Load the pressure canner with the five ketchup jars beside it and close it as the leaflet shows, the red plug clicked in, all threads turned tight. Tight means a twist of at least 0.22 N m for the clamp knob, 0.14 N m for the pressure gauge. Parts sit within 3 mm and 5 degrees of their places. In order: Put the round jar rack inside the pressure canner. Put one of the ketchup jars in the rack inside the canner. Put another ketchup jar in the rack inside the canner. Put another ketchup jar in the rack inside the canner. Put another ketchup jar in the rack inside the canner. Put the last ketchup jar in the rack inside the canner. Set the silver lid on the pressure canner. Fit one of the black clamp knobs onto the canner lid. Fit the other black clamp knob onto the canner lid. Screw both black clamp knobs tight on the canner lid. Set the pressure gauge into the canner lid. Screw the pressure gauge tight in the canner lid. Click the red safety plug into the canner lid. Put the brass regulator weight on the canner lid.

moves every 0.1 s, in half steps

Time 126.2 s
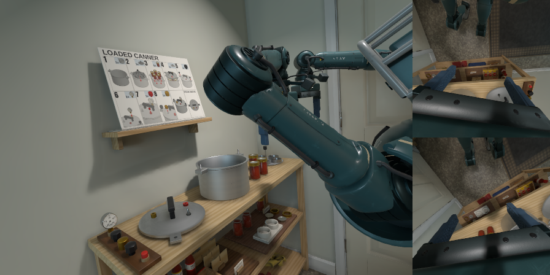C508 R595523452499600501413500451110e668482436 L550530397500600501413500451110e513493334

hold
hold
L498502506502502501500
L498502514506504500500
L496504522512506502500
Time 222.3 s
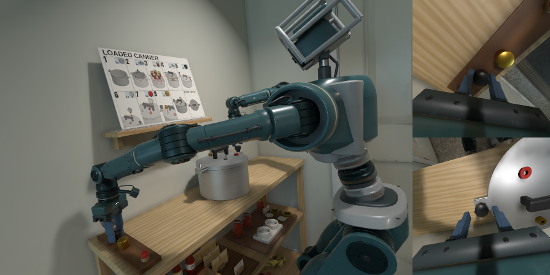C508 R536552523500600500432500426050e609490541 L415596411500600500479500402033e480521378

R498520499 L512454495500494500500
R500526500 L527434487500488500500
R500526500e501506502 L543426484500482500500e515454431
R500520500e498508501 L560428489500476500500
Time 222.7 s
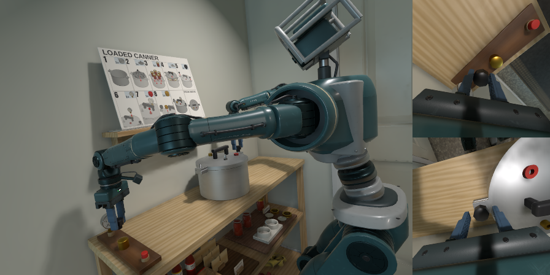C508 R536557523500600500432500426050e608492541 L420583409499600500487500401033e482514367

R500510500500500500460 L573434501499472498500
R500504500500500500460 L578440519499470498500
R500500500500500500460 L576446540501468498500
R500500500500500500462 L574452552500466500500
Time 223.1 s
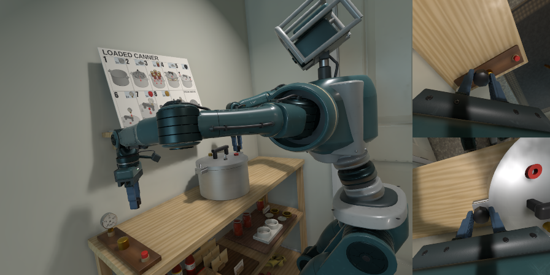C508 R536558523500600500432500426033e608493541 L437569413500600500509500400033e486509356

L574456560498466499500
L575462564499466498500
L574466566501466498500e492480525
L573470570500466500500e490478534
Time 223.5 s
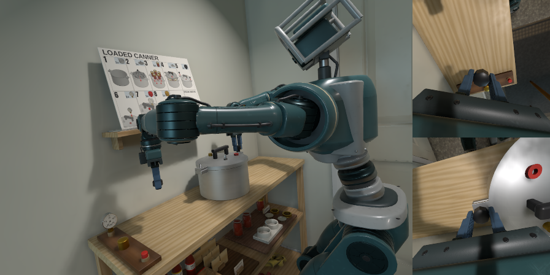C508 R536558523500600500432500426033e608493541 L453560427500600500535500406033e485506359

L572474572500468500500e490476541
L572480572501468498500
L572482574500470500500
L571486576500472500500
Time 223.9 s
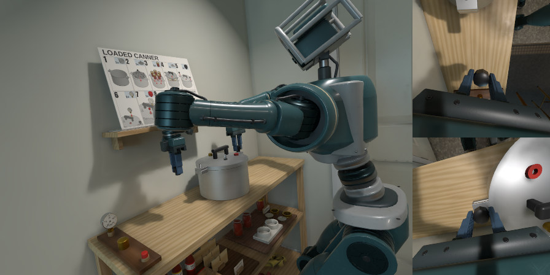C508 R536558523500600500432500426033e608493541 L469555443500600500556500417033e482501369

L569490575500472500500
L564490580502476501500
L554492583502480501500
L542496575501484498500e503482578
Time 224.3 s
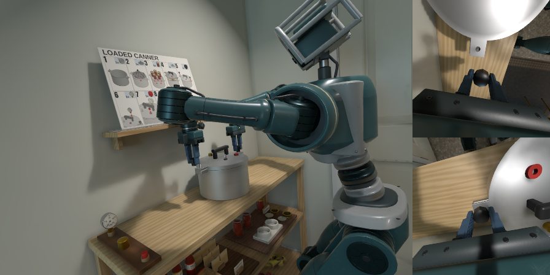C508 R536558523500600500432500426033e608493541 L483553461500600500570500428033e481498386

L529498563501488498500
L514498538
L506500516502498501500
L500500506
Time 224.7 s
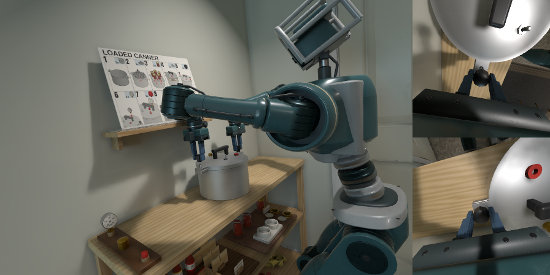C508 R536558523500600500432500426033e608493541 L487553470501600500574499432033e482496395

hold
hold
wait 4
L501502498
L501504498
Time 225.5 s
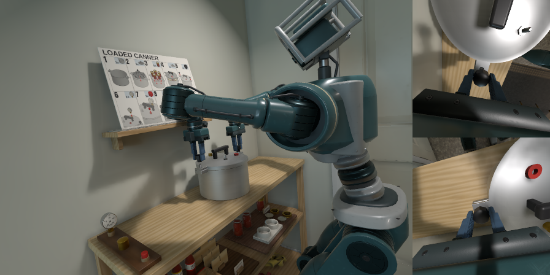C508 R536558523500600500432500426033e608493541 L487553470501600501574500432033e482496395

L501506498
L501510498
L501510498502500501500
L500510500
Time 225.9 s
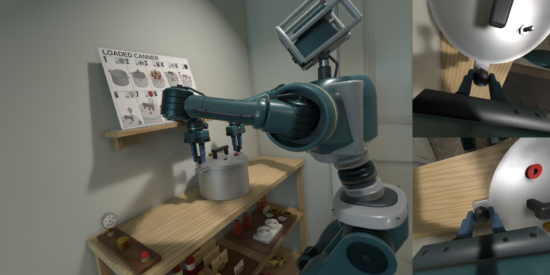C508 R536558523500600500432500426033e608493541 L487555470501600501574500432033e481497394

L500510500
L500510500
L500510500
L500510500
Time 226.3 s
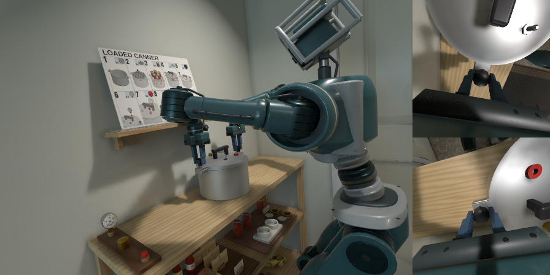C508 R536558523500600500432500426033e608493541 L487557470501600502574501432033e481498394

L500510500
L500508500
hold
L500504500
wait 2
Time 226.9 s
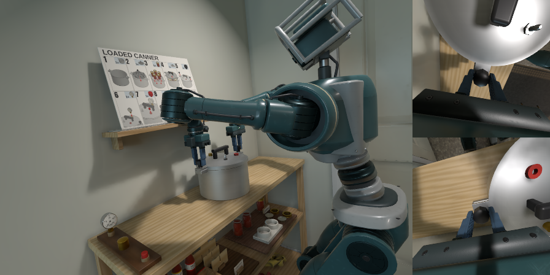C508 R536558523500600500432500426033e608493541 L487559470501600502574501432033e481498395

R500500500502542501500 L500504500500536500500
R500500500502586499500 L500504500500572500500
R500500500502602499500 L500504500500584500500
R500500500502602499500e496482493 L500504500498586499500
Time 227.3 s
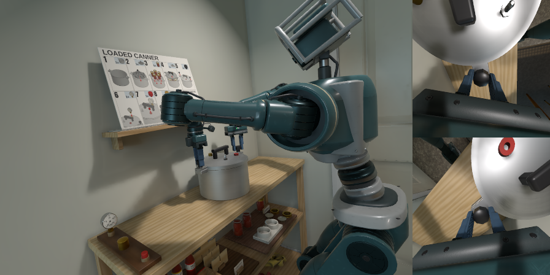C508 R536558523500600500402500478033e608492541 L487559470501600501533501405033e481500395

R500500500502602499500 L500504500498588499500
R498500499501602498500 L501504498500588500500e499502502
R498500501501602498500 L501504498498588499500
R498500501501602498500 L501504498498588499500
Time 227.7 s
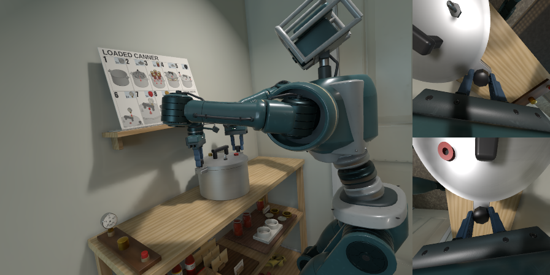C508 R536558523500600500415500552033e607488540 L487559470500600501468501405033e480501395

R498500501502602499500e495478488 L501504498499586498500
R498500501502602499500 L501504498498586499500
R498500501502604499500 L501504498498588499500
R497500503502604501500 L501504498498588499500e500500500
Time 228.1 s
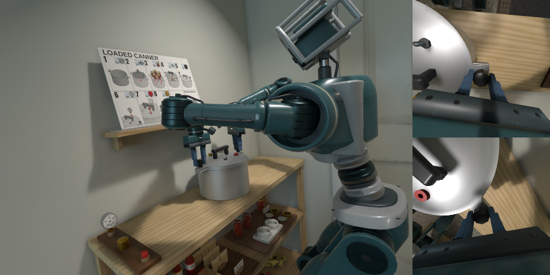C508 R536559523500600500476500597033e607485537 L487559470500600501417500444033e480503395

R497500503502602501500 L501504498498588499500
R499498504502596501500e496476486 L501504498498580499500
R499498504502560501500 L501504498498550499500
L501504498498520499500
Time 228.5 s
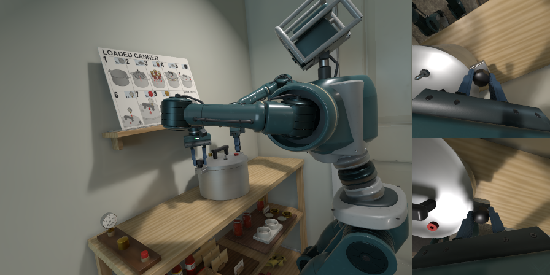C508 R536559523500600499530501595033e606481535 L487559470499600501401499487033e480503395

hold
hold
L500500500500500500500
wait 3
R499498504502500501510 L500500500500500500510
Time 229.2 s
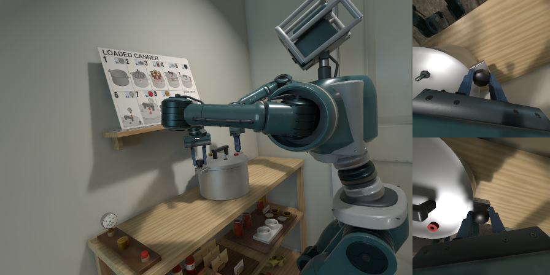C508 R536559523500600499531501595033e606481535 L487559470499600501401499488033e480503395

R499498504502500501509 L500500500500500500509
hold
hold
R500502500501496498500 L500500500500498500500
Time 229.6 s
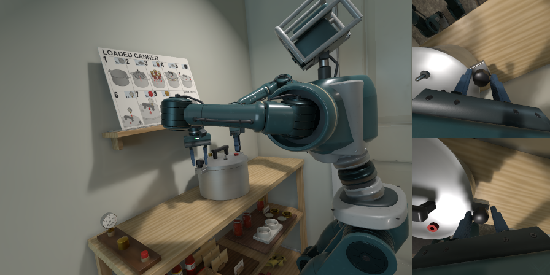C508 R536558523500600500531500595042e606480535 L487559470499600501401499487042e480503395

R500502500500464500500 L500502500500464500500
R500500500500424500500 L501502498500422500500
R500500500500404500500 L501502498500400500500
R499500498498400499500 L501500498500396500500e501490496
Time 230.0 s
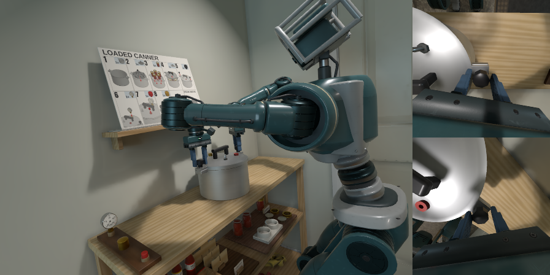C508 R536558523500600500475500597042e607484537 L487559470500600500424500435042e480503395

R499500498498398499500 L500500500500396500500
R500500500498398499500e502514507 L500500500500396500500
R500500500498398501500 L500500500500394500500
R500500500498398501500 L498500499500394500500
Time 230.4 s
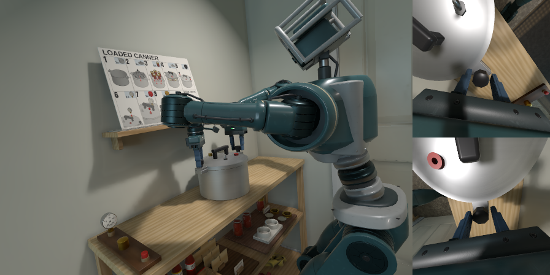C508 R536558523500600500420500559042e607487539 L487559470501600501484501401042e480501395

R501500498500398500500 L500500500499396502500e502490501
R500502500500398500500 L500500500499396502500
R500500500498398499500e501512504 L500498500500394500500
R500500500498398499500 L500500500500394500500
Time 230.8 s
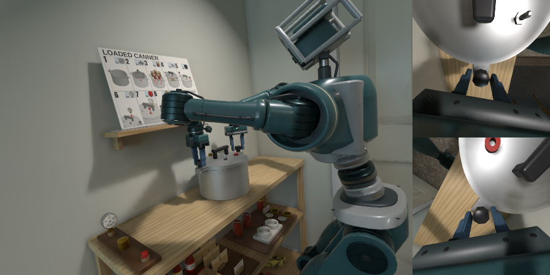C508 R536558523500600500403500477042e608491540 L487559470501600501567500426042e481499395

R501500498498398499500 L500500500499396502500e502488499
R500500500498400499500 L500500500499398502500
R502500501500432500500 L500498500499430502500
L500500500500472500500
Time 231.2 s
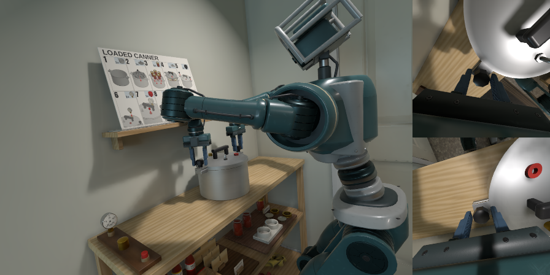C508 R536558523500600500432501426042e608494541 L487559470500600501597500477042e481498395

R500500500500496500500
R498500499500500500460 L500500500500500500460
R500500500500500500460 L500500500500502500460
R500500500500500500461 L500500500500502500460
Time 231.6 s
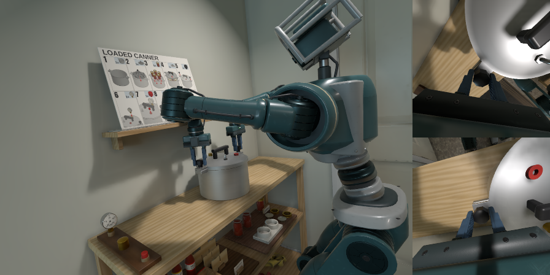C508 R536558523500600500433500426033e608494542 L487559470500600501597500477033e481498395

L500500500500500500466
R500500500500504500500 L500500500500502500500
R500500500500536500500e501488496 L500500500500536500500
R500500500500576500500 L500500500500578500500
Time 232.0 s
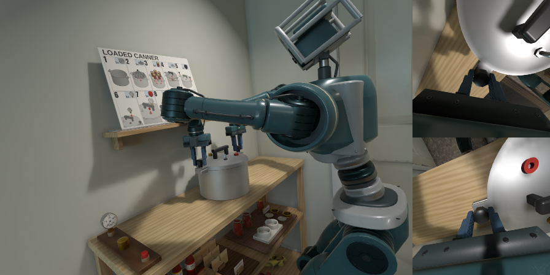C508 R536558523500600500420500440032e608493541 L487559470500600501591501459032e481498395

R500500500502596501500 L500500500500600500500e499504498
R500500500502600501500 L500500500501604498500
R500500500502602501500 L500500500501606498500
R500500500502602501500e498482493 L502500499501606498500
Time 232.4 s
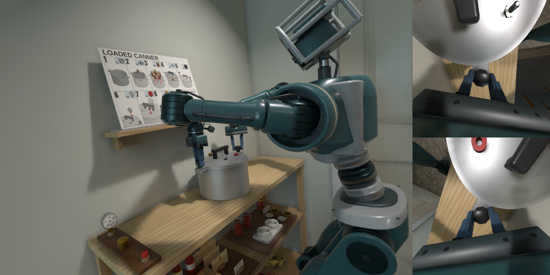C508 R536558523500600500401500512032e608491540 L487559470500600501535501406032e481500395

R500500500502602499500 L502500499500604500500
R500500500502604499500 L502500499500604500500
R500500500502604499500 L502500499499606498500e500502500
R500500500502602501500e497482491 L502500499498606499500
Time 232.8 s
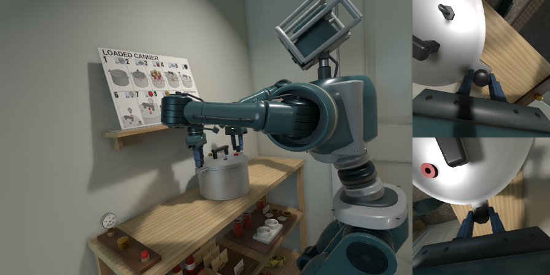C508 R536558523500600500438500579032e607487539 L487559470500600501458501409032e480501395

R500500500502602501500 L502500499500606500500
R500500500502602499500e495478488 L501500498498606499500
R500500500502602499500 L501500496498604499500
R500500500502600499500 L501500496498602499500
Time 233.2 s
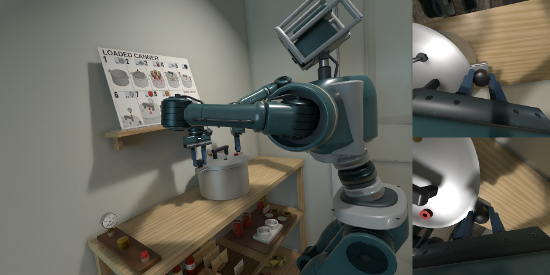C508 R536559523500600499511501599032e607483537 L487559470500600502406500466032e480503395

R499500502502566499500 L501500496498570499500
R499500502502526499500 L501500496498528499500
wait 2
L500500500500500500500
hold
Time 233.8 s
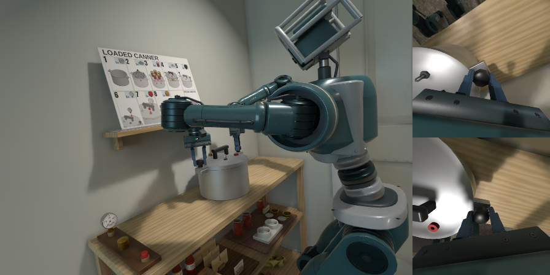C508 R536559523500600499531501595032e606482536 L487559470500600502401500488032e480504395

hold
hold
R499500502502500501510 L500500500500500500510
hold
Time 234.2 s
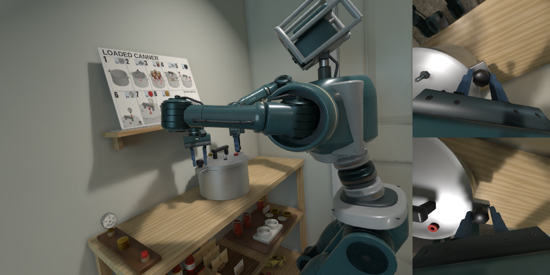C508 R536559523500600499531501595042e606482536 L487559470500600502401500488041e480504395

hold
R501500498
L500500500500498500500
R500500500500472500500 L501500498500470500500
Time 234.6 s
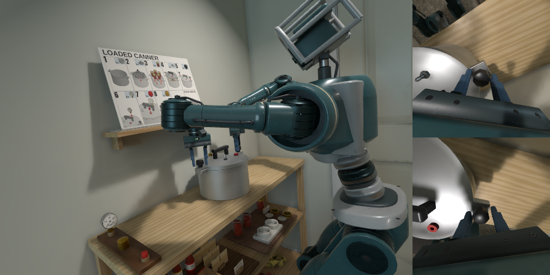C508 R536559523500600500529500596042e606481536 L487559470500600502401500485042e480504395

R500500500500430500500 L501500498498428499500
R500500500500406500500 L501500498500404500500
R500500500498400499500 L500500500500396500500
R500500500498398499500e502514507 L500500500500394500500e502490501
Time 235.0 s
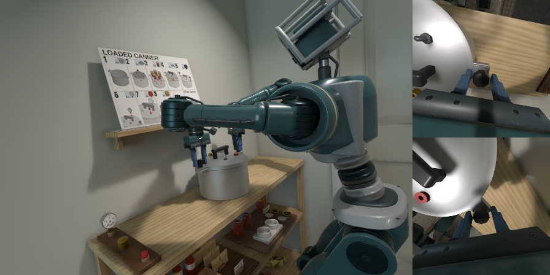C508 R536558523500600500460500592042e607486538 L487559470500600501436501423042e480503395

R500502500498398499500 L500500500500396500500
R501500498500398500500 L500500500500396500500
R500500500500398500500 L500500500500394500500
R500500500498398499500e502514507 L500500500500394500500e502488501
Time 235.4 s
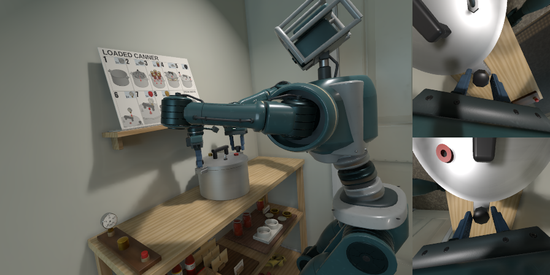C508 R536559523500600501407500538042e607489540 L487559470500600501510501400042e480502395

R500502500498398499500 L500500500500396500500
R500500500498398501500 L500500500499396502500
R500500500498398499500e503514505 L500500500499396502500
R500500500498398499500 L500500500500396500500
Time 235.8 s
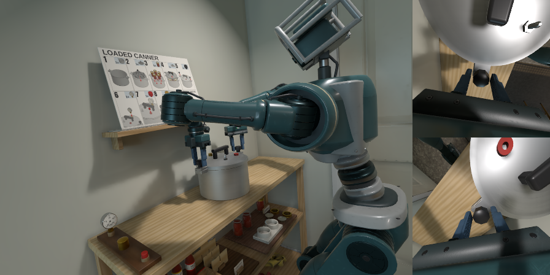C508 R536559523500600500407500462042e608492541 L487559470500600501578501437042e481500395

R500500500498398499500 L498500499500396500500e502488499
R500500500500424500500 L498500499500422500500
R500500500500466500500 L500498500500464500500
hold
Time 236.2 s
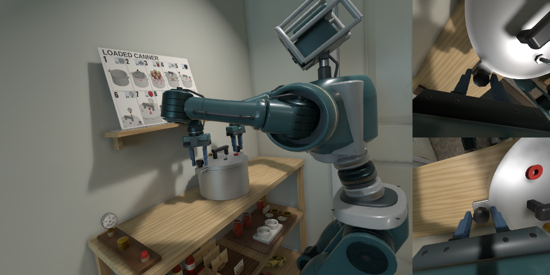C508 R536559523500600500433500426042e608495542 L487559470500600501597500478042e481498395

R500500500500500500460 L500500500500500500460
R500500500500500500460 L500500500500502500460
R500500500500502500461 L500500500500500500462
hold
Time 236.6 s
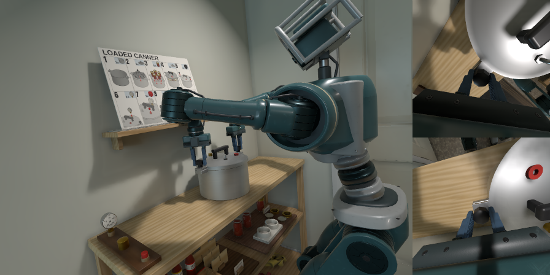C508 R536559523500600500432500426033e608495542 L487559470500600501597500478033e481498395

hold
R500500500500526500500 L500500500500528500500
R500500500500568500500e501486496 L500500500500572500500
R500500500502594501500 L500500500500598500500
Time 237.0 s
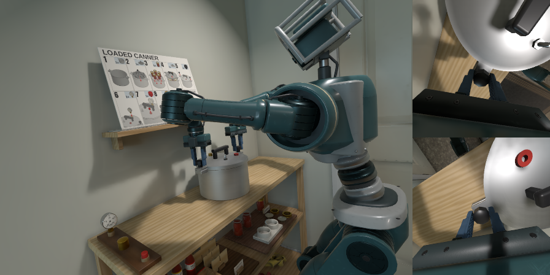C508 R536559523500600500417500445033e608493541 L487559470500600501589500454033e481499395

R500500500502602501500 L500500500500604500500
R500500500502602501500 L500500500500604500500
R500500500502602499500e498482493 L500500500501606498500e498504499
R500500500502602499500 L500500500501606498500
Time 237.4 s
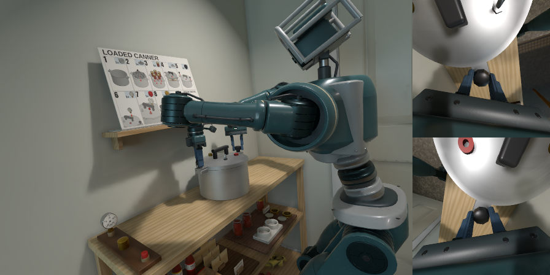C508 R536559523500600500404500528033e608490540 L487559470500600501520501402033e480501395

R500500500502602499500 L502500501500604500500
R500500500502602499500e497480491 L502500499500604500500
R500500500502602499500 L502500499501606498500
R500500500502602499500 L501500498501606498500e500502500
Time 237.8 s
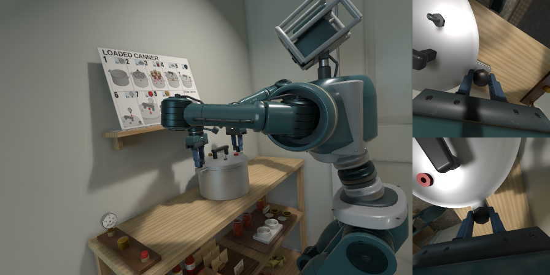C508 R536559523500600500451500587033e607487539 L487559470499600501444501417033e480503395

R500500500502602501500 L501500498499606498500
R500500500502602501500e497478489 L501500498498604499500
R500500500502602499500 L501500498500604500500
R500500500502576499500 L501500498501578498500
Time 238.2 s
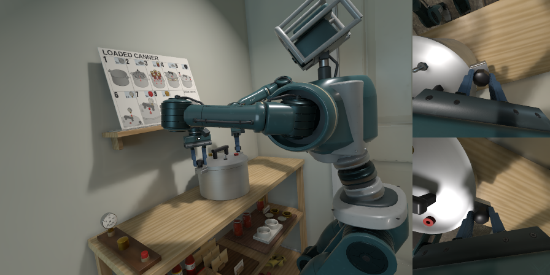C508 R536559523500600499523501597033e607483537 L487559470499600501402500479033e480504395

R500500500502534499500 L501500498498536499500
hold
hold
R500500500502500499510 L501500498500498500510
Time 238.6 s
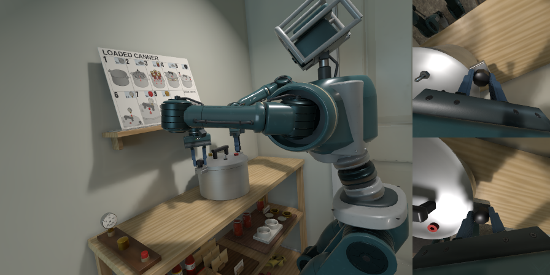C508 R536559523500600499531501595033e606482536 L487559470499600501401500488033e480504395

R500500500502500499509 L501500498500498500509
hold
L500500500
R502500501500490500500 L500500500500490500500
